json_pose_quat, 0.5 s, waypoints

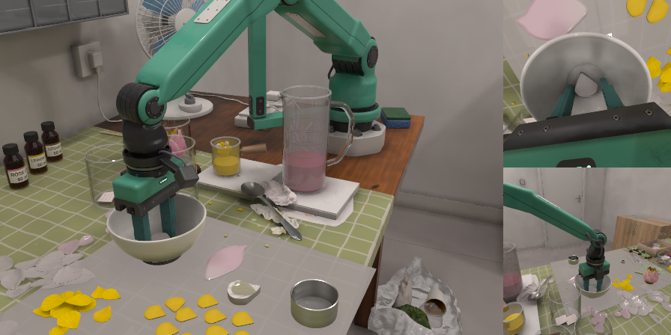R 300 -527 24, 0 0 -100, 67 -75 0, 48. Camera 942 -598 426, -86 31 -41, 35 94 -2
{"arm": {"position": [0.300, -0.527, 0.024], "rotation": [0.000, -0.934, -0.357, 0.000], "gripper": 0.048}}

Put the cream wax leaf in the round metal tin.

{"arm": {"position": [0.339, -0.505, 0.093], "rotation": [0.012, -0.952, -0.304, 0.001], "gripper": 0.041}}
